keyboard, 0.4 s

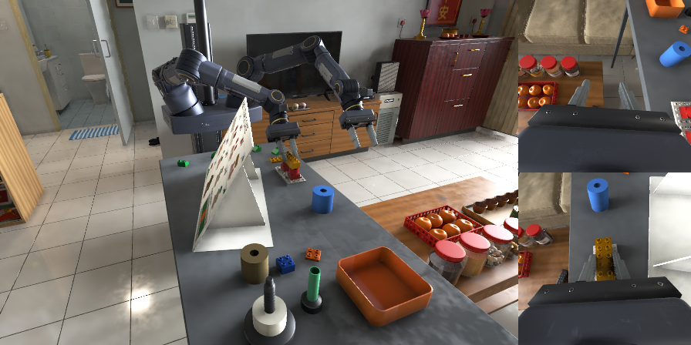R 99 413 895, 23 68 -70, -95 1 -30, 30. L 353 373 905, 19 68 -71, -97 0 -26, 54. Base. Camera 483, -1 47 88, 100 2 0

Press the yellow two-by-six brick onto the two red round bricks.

R> f13 x30
